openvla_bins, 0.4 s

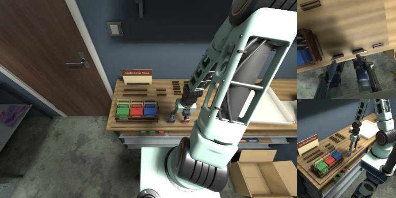R 196 123 738, 0 57 82, 100 0 0, 75. Base. Head 0 55. Camera 1581, 0 -57 -82

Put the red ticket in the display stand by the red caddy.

162 130 133 128 128 128 140 128 128 128 128 128
